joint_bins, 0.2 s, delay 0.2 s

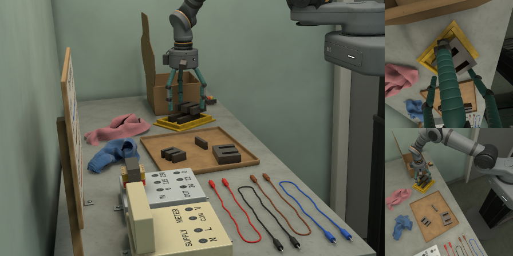R joints 34 14 67 73 -7 46 -5, 506 -419 60, 4 3 -100, -85 -52 -5, 111. Torso joints 875. Camera 809 1336 537, -17 -94 -30, -98 20 -5

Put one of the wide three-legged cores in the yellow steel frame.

128 127 133 124 129 126 129 201 128
